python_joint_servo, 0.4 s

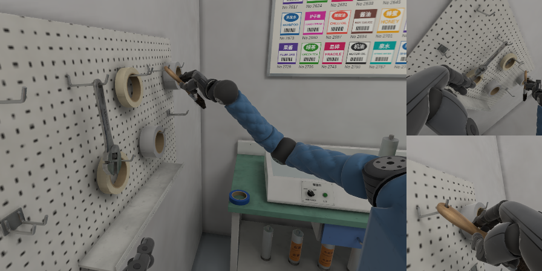R joints 72 53 -29 98 0 -82 88, 605 -531 640, 87 -25 -43, 5 -82 57, 17, tips 20 63 112, 28 95 126, 6 98 125, -12 33 67. L joints 40 41 -9 133 86 -57 83, 389 102 542, -18 -98 -13, -98 18 -3, 96, tips 17 13 122, 29 -106 123, 6 -107 125, -18 -107 121. Torso joints 495. Camera 334 275 762, 22 -92 -33, -97 -23 -1
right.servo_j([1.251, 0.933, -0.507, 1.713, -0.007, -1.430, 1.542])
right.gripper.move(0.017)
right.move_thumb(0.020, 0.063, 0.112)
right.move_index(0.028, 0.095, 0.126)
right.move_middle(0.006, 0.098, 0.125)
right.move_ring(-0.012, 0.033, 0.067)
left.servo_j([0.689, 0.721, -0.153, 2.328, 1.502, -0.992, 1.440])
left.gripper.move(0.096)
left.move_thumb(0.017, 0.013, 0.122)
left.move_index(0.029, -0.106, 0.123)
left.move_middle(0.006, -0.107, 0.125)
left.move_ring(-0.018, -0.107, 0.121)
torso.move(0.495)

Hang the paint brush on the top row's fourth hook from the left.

right.servo_j([1.112, 0.863, -0.472, 1.679, -0.281, -1.277, 1.876])
right.gripper.move(0.002)
right.move_thumb(0.021, 0.070, 0.107)
right.move_index(0.027, 0.085, 0.128)
right.move_middle(0.006, 0.093, 0.125)
